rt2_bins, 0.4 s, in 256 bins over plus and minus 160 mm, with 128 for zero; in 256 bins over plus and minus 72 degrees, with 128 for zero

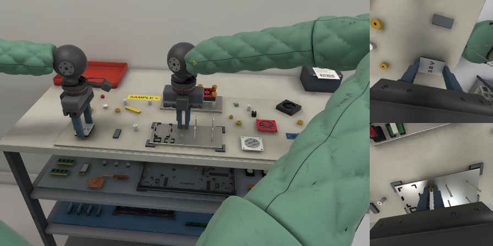R 716 -100 37, 0 0 -100, 15 -99 0, 10. L 640 187 31, 0 0 -100, -99 -14 0, 59. Camera -11 -280 569, 79 19 -58, 24 -97 1

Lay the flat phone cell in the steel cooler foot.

0 128 128 126 128 128 128 255 128 128 128 128 128 128 146
